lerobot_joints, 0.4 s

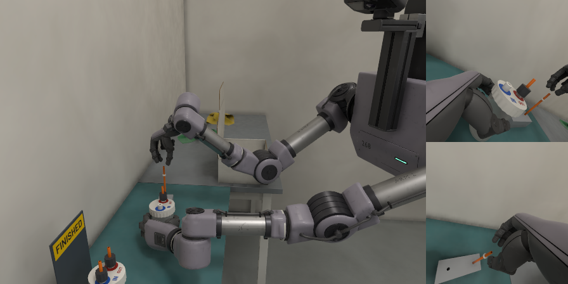R joints 49 1 81 -28 -103 38, 633 -360 183, 0 0 -100, 61 -79 0, 28, tips 15 25 124, 22 69 126, 5 68 125, -11 40 66, -27 38 59. L joints 50 -20 39 61 -53 1, 660 -180 73, -26 -93 -27, -96 27 0, 56, tips 16 -13 124, 24 -84 126, 5 -85 125, -14 -83 121, -34 -77 109. Torso joints 406. Base. Camera 732 624 594, -25 -91 -33, -96 27 0
{"right_j1.pos": 49.4, "right_j2.pos": 1.3, "right_j3.pos": 80.8, "right_j4.pos": -27.9, "right_j5.pos": -103.5, "right_j6.pos": 38.2, "right_grip.pos": 29, "right_thumb_x.pos": 14.5, "right_thumb_y.pos": 25.3, "right_thumb_z.pos": 124.2, "right_index_x.pos": 22.4, "right_index_y.pos": 68.6, "right_index_z.pos": 125.6, "right_middle_x.pos": 5.0, "right_middle_y.pos": 68.3, "right_middle_z.pos": 124.9, "right_ring_x.pos": -11.3, "right_ring_y.pos": 40.4, "right_ring_z.pos": 65.6, "right_little_x.pos": -27.1, "right_little_y.pos": 37.9, "right_little_z.pos": 59.4, "left_j1.pos": 50.4, "left_j2.pos": -20.0, "left_j3.pos": 38.7, "left_j4.pos": 61.1, "left_j5.pos": -53.5, "left_j6.pos": 0.8, "left_grip.pos": 58, "left_thumb_x.pos": 16.0, "left_thumb_y.pos": -13.4, "left_thumb_z.pos": 124.2, "left_index_x.pos": 23.8, "left_index_y.pos": -83.7, "left_index_z.pos": 125.6, "left_middle_x.pos": 5.0, "left_middle_y.pos": -84.8, "left_middle_z.pos": 125.3, "left_ring_x.pos": -14.0, "left_ring_y.pos": -83.3, "left_ring_z.pos": 121.4, "left_little_x.pos": -34.4, "left_little_y.pos": -77.3, "left_little_z.pos": 109.1, "t1.pos": 406.5, "forward.pos": 0.0, "left.pos": 0.0, "turn_left.pos": 0.0}

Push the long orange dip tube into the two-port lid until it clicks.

{"right_j1.pos": 47.2, "right_j2.pos": 1.2, "right_j3.pos": 81.0, "right_j4.pos": -27.8, "right_j5.pos": -101.8, "right_j6.pos": 39.2, "right_grip.pos": 14, "right_thumb_x.pos": 14.6, "right_thumb_y.pos": 32.4, "right_thumb_z.pos": 124.2, "right_index_x.pos": 21.0, "right_index_y.pos": 58.4, "right_index_z.pos": 124.7, "right_middle_x.pos": 5.0, "right_middle_y.pos": 61.4, "right_middle_z.pos": 124.9, "right_ring_x.pos": -11.5, "right_ring_y.pos": 40.4, "right_ring_z.pos": 65.7, "right_little_x.pos": -27.4, "right_little_y.pos": 37.9, "right_little_z.pos": 59.5, "left_j1.pos": 50.1, "left_j2.pos": -20.0, "left_j3.pos": 38.7, "left_j4.pos": 60.7, "left_j5.pos": -53.6, "left_j6.pos": 1.2, "left_grip.pos": 43, "left_thumb_x.pos": 22.1, "left_thumb_y.pos": -71.4, "left_thumb_z.pos": 97.1, "left_index_x.pos": 21.8, "left_index_y.pos": -48.7, "left_index_z.pos": 117.5, "left_middle_x.pos": 4.0, "left_middle_y.pos": -62.9, "left_middle_z.pos": 120.3, "left_ring_x.pos": -16.0, "left_ring_y.pos": -74.3, "left_ring_z.pos": 121.4, "left_little_x.pos": -34.0, "left_little_y.pos": -77.2, "left_little_z.pos": 109.1, "t1.pos": 406.1, "forward.pos": 0.0, "left.pos": 0.0, "turn_left.pos": 0.0}
